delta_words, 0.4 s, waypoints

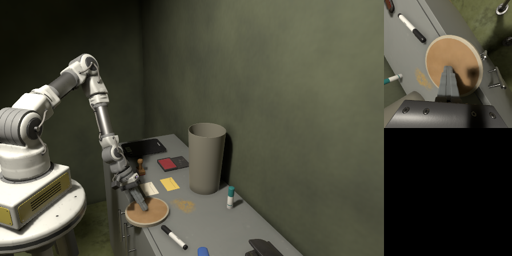R -164 755 994, 48 86 -15, -82 50 26, 0. Camera 783, 1 38 92, 100 -3 0

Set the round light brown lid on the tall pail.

R left 3 near 2 tipaway 0
